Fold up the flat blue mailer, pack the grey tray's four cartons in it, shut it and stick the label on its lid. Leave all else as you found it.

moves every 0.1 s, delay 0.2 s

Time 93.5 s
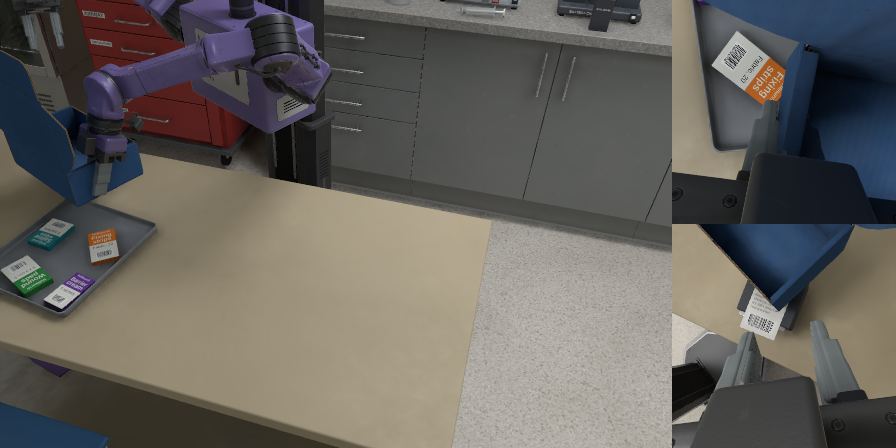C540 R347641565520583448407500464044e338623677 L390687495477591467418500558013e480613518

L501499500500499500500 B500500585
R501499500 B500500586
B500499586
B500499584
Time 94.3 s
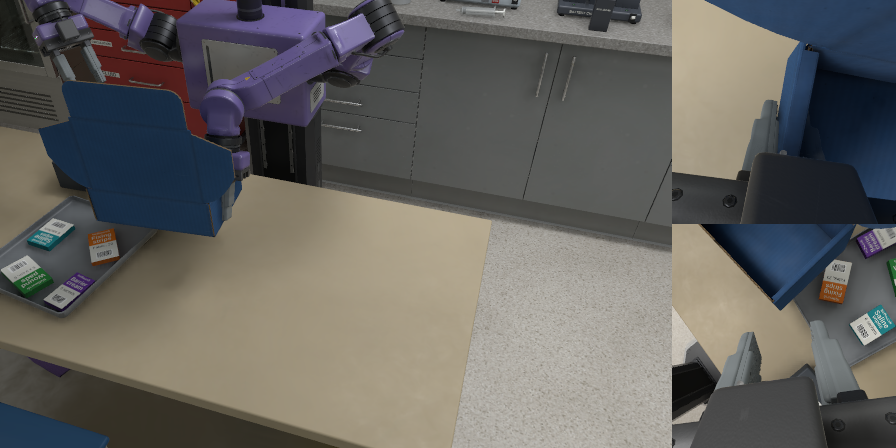C540 R388641523542583463434500425044e329623617 L459687480495591460401500513013e528613542

B501499558
B501499551
L498500500 B500499543
R499500501 B500499533
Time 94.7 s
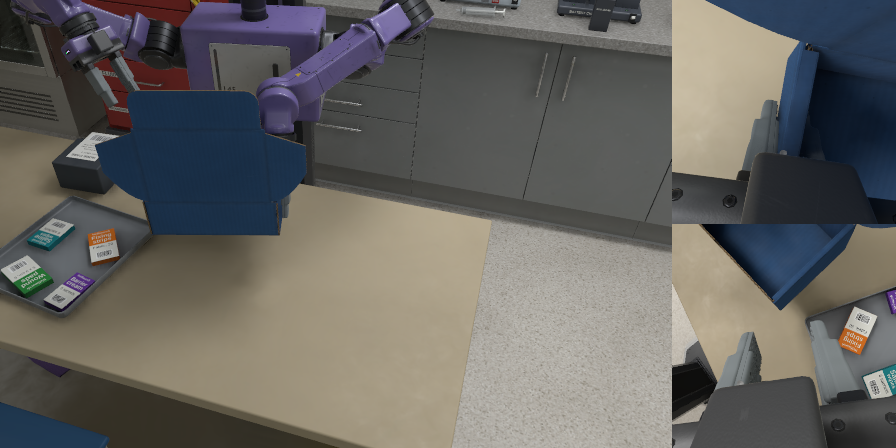C540 R406641513547583471447500415044e333623595 L483687482501591460400500497013e542613556

B500499522
B500499512
R497500500500501500500 L498499500500501500500
hold
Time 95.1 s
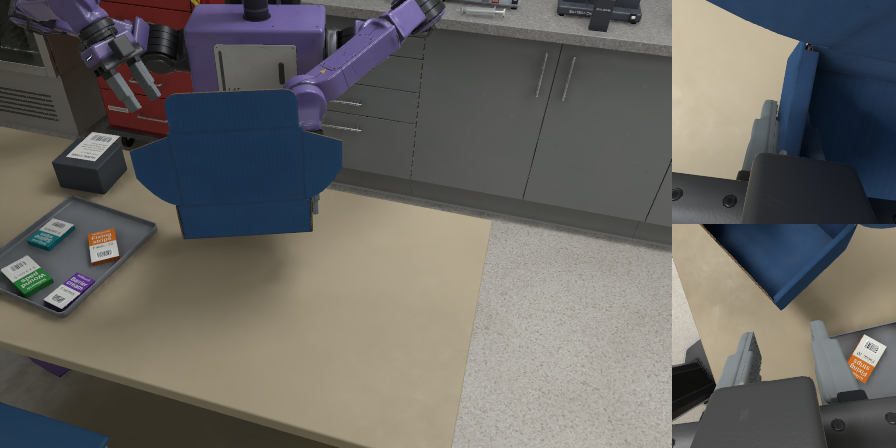C540 R413641511549583473452500412044e336623587 L491687484504591460400500491013e547613562

hold
hold
R501500500
hold
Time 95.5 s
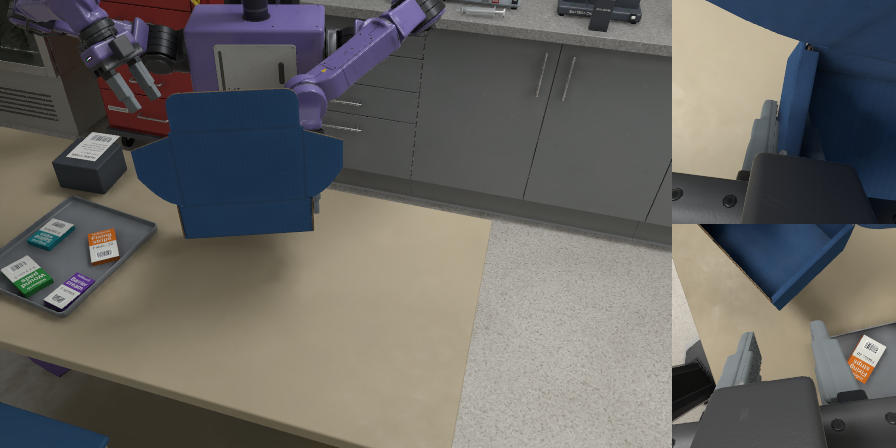C540 R412641511549583473451500413044e335623587 L491687484504591460400501492013e547613562

hold
hold
R487520492506508505500 L495516498500502500500 B500500500
R473539483511517510507 L489532495500504500500
R463554476515523514500 L486544493500506500500e490517480
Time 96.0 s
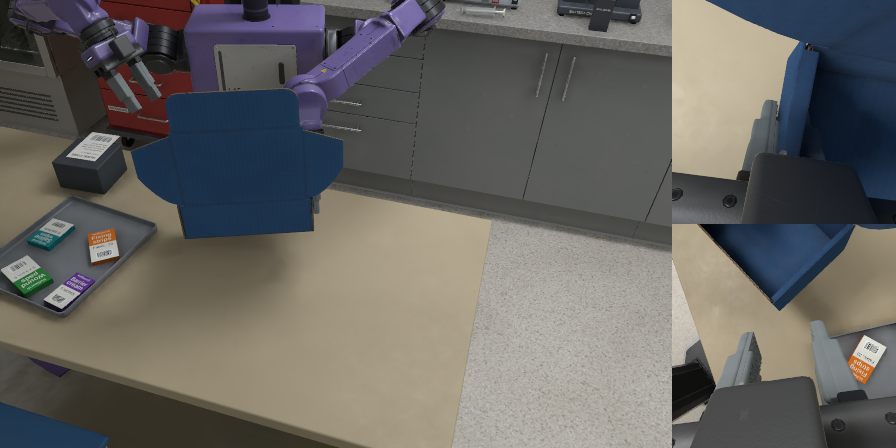C540 R412641511548583473451500413044e336623587 L491687484504591460400501492013e546613562

R461556475516524515507 L485543492500506501500e491518481
R462557477516523515500 L489538495e493517484
R464556479516522514506 L493532498500503501500e494514488
R467557481514521513500 L497526500e496511491
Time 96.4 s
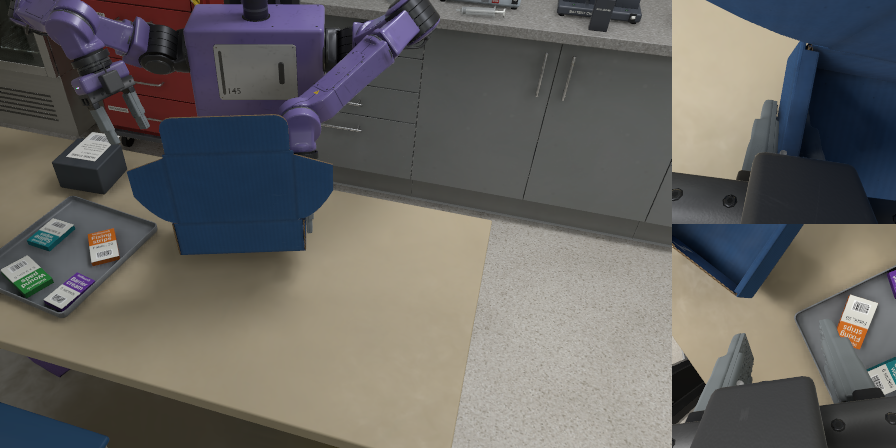C540 R398663502524595481426505433058e339621582 L485703481501592460400501499013e542619555

R469559482513520512506 L499521500e498508494
R472561484512518511500 L500512500e499504497
R475558486510516510504 L500501502500500500531e501500500
R484539491506510507500 L500478510e507489510
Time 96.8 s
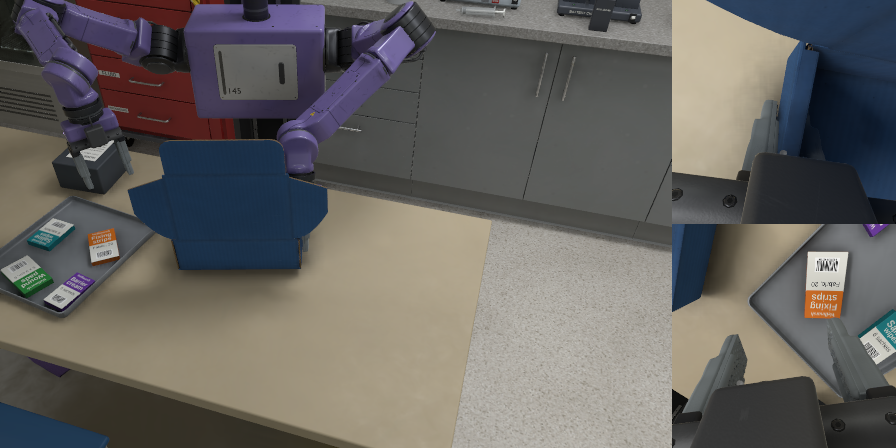C540 R386684495506600494411503454070e345621573 L485711481500592460400501501013e541622552

R493518496 L500457520499501500500e513478521
R499503500500501501500 L502442527499504500500e522475530
L506441531498509501500
L511449531497519502500
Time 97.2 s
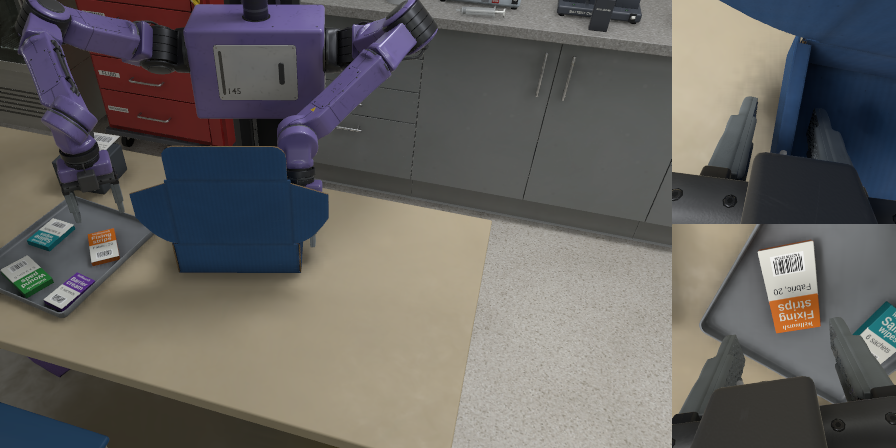C540 R382694492500600500407500463074e348623568 L485702485500591459400500502044e545616558

L517459530496528503500
L520465529495534503500e562525539
L521466530495536503500e559535538
L521467530494537503500
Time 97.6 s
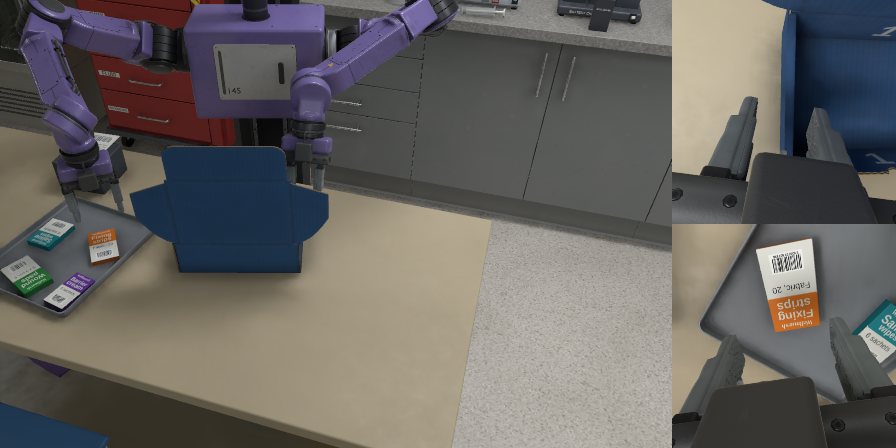C540 R382694493500600500407500463074e348623568 L489685496487589457404498526044e563617572

L521467531495537503500
L521467531495536503500
L519469530495534503500
L514479521496524502500
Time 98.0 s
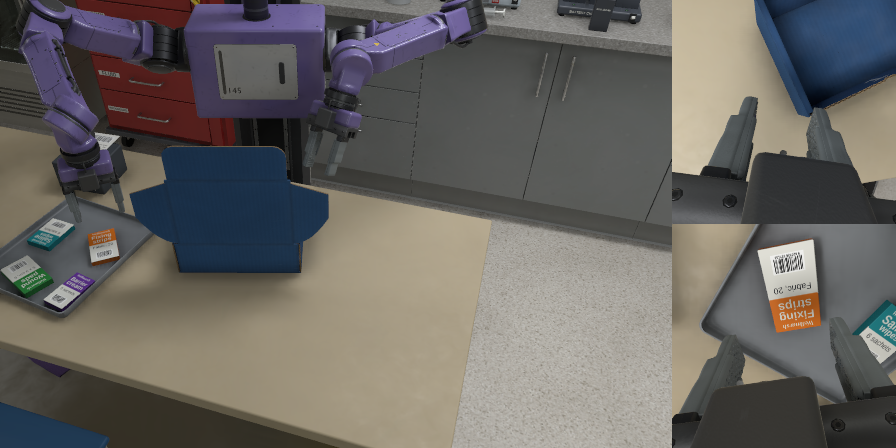C540 R382694493500600500407500463074e348623568 L497671508462585463429499570044e580631585

hold
hold
hold
hold
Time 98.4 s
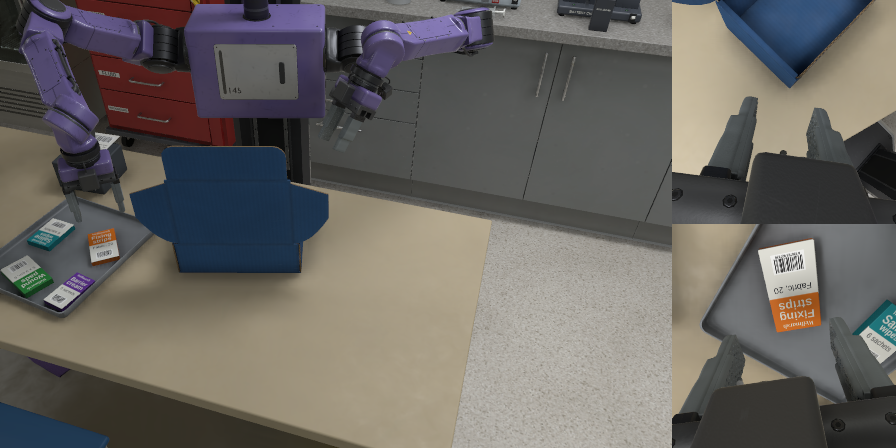C540 R382694493500600500407500463074e348623568 L501666514453583469445500583044e583637590

R498516492
R497532484500501500497
R496542483e505521481
R497540488500501500497 L499500499
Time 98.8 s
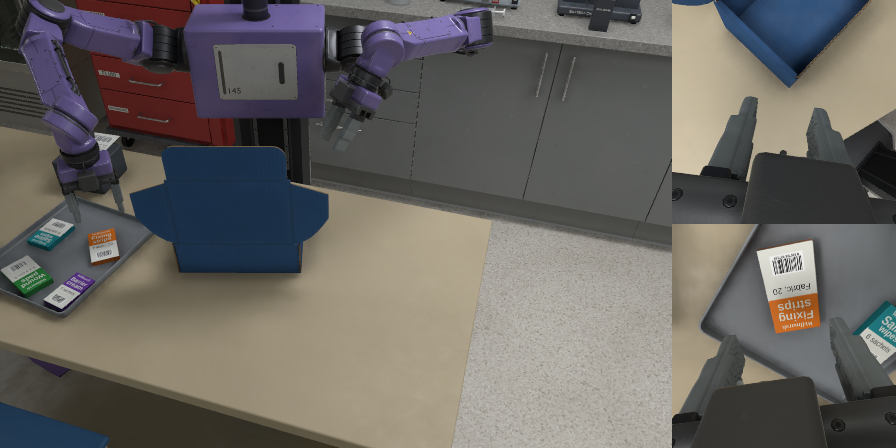C540 R382699490500600500407500463071e349625565 L501666514454583469445500583044e583636590

R498532496
R499524500499500500497
R500514501
hold
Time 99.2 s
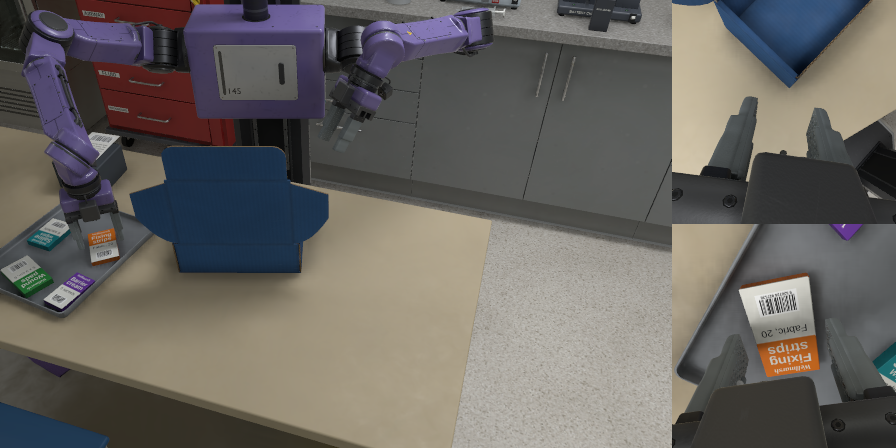C540 R381710487500600500407500464065e350630561 L501666513454583469445500583044e583636590

hold
R500500500500500500497
R500500500500500500496
hold
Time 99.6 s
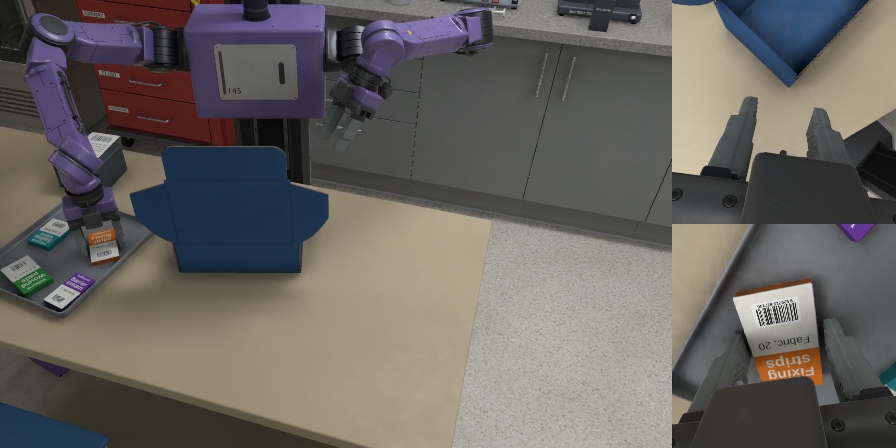C540 R381713487500600500407500464062e350631561 L501666514454583469445500583044e583636590

R501500500500500500497
hold
R500499500500500500497
hold
